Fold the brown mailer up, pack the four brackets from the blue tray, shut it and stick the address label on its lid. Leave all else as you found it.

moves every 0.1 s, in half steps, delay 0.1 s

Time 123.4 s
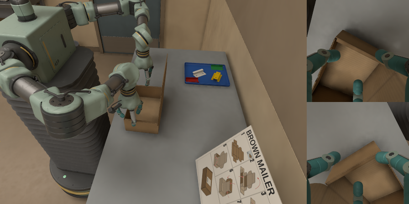C545 R473663388500600500472500596064t500460647i534520646m466520647e440588328 L487663453500600500564500576064t500540647i534480646m465480647e477591522

B490525447
R499498502 B489528440
B488532434
B488534428
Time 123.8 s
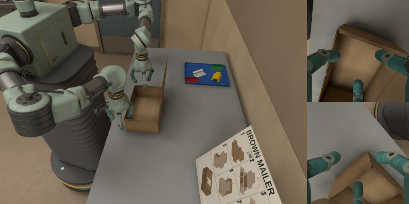C545 R461663383500600500488500599064t500460647i534520646m466520647e418588330 L485663446500600500576500565064t500540647i534480646m465480647e487591515

B487536423
B486538420
B486540417
B486541415
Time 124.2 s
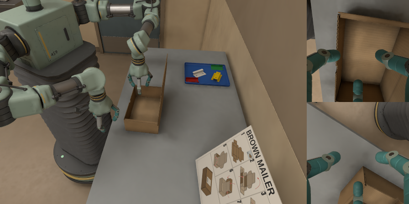C545 R443663381500600500511500599064t500460647i534520646m466520647e389588338 L481663436500600500589500546064t500540647i534480646m465480647e498591503

B486541413
B485542413
B485541413
B485540415
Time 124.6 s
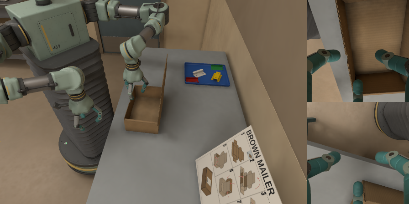C545 R423663383500600500536500593064t500460647i534520646m466520647e361588355 L474663427500600500598500522064t500540647i534480646m465480647e507591488

B486539418
B487538421
B487536425
B488534430
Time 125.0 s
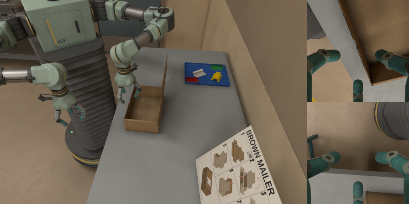C545 R406663389500600500556500583064t500460647i534520646m466520647e339588376 L466663420500600500600500499064t500540647i534480646m465480647e512591472

B489531435
B490527441
B490524449
B492520457
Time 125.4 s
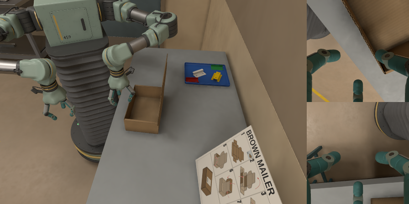C545 R395663396500600500569500572064t500460647i534520646m466520647e326588394 L459663417500600500598500482064t500540647i534480646m465480647e513591459

B493517465
B495513473
B496509481
B498504490
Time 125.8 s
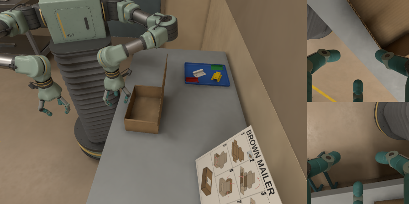C545 R390663400500600500575501566064t500460647i534520646m466520647e321588404 L455663415500600500597500474064t500540647i534480646m465480647e513591453

hold
hold
hold
hold
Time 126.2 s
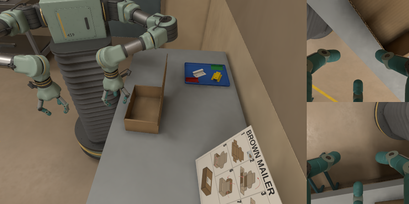C545 R389663400500600500576500565064t500460647i534520646m466520647e321588405 L455663415500600500596500473064t500540647i534480646m465480647e513591453

hold
L503470510500504500500t500495500i496503500m505502500
L507444520500508500500i497502500m504502500
L521414545500512500500t500491498i489507497m512507497
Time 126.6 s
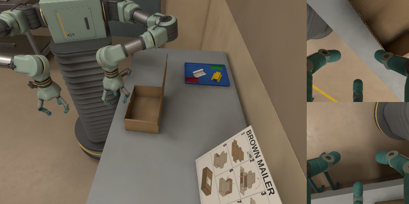C545 R389663400500600500576500565064t500460647i534520646m466520647e321588405 L455660416500600500596500472057t500536647i532481646m468482647e514589454

L539402576500516500500t500497500i498502500m503502500
L557406601500518500500t500496501i497502501m504502501
L569420618500518500500t500497500i496502500m505503499
L580438624500518500500t500482494i478513491m522513490
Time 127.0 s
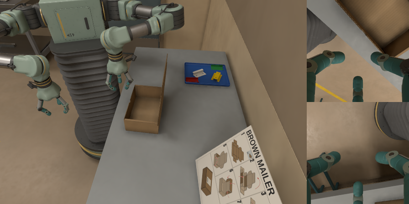C545 R389663400500600500576500565064t500460647i534520646m466520647e321588405 L463645430500600499593500463044t500531647i527485646m474485646e523580466

L588450624500520500500t500495499i495503499m505503499
L595460624503520500500t500504502i505497503m493496503
L599466622503520500500m488493505
L604474621503518500500i506496502
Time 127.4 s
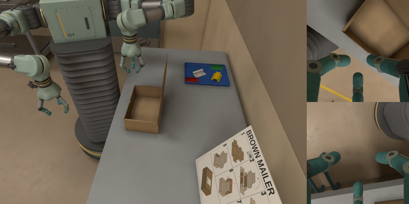C545 R389663400500600500576500565064t500460647i534520646m466520647e321588405 L478638449500600499588500453038t500528646i523487646m477487646e536578490

L609478618501518498500
L613484613501520498500
L615488610501520498500
L619494605501520498500
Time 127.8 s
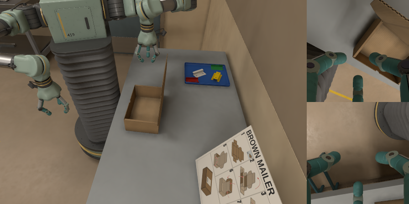C545 R390663400500600500576500565064t500460647i534520646m466520647e321588405 L497635467500600499583500444043t500529647i525485647m475486647e542585521

L624498601501520498500
L629502595501520498500
L631506592503518500500
L635510587503518500500
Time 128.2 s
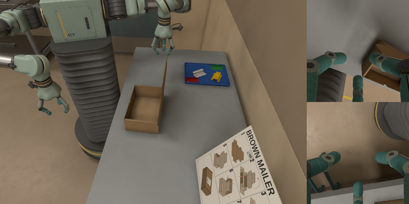C545 R390663400500600500576500565064t500460647i534520646m466520647e321588405 L517635483499600499576500435043t500529647i525485647m474485647e538599547

L637516584502518497500
L641520579502520497500
L643524573502520497500
L645532567502520497500
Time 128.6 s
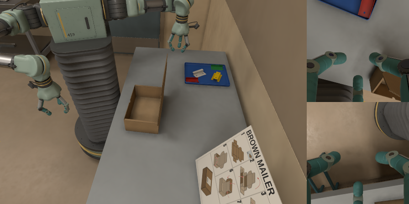C545 R390663400500600500576500565064t500460647i534520646m466520647e321588405 L539639495498600500569501427043t500529647i525485647m474485647e532602562

L647540561501518496500
L644554554501518496500
L637566546500518497500e506504489
L620582536501518498500
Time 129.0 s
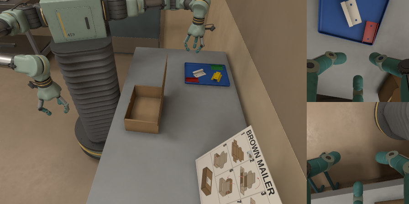C545 R390663400500600500576500565064t500460647i534520646m466520647e321588405 L563647504499600500561501421043t500529647i525485647m474485647e530601565

L599590528500518497500
L567584517501514496500
L539568511501510496500
L516542505501506496500
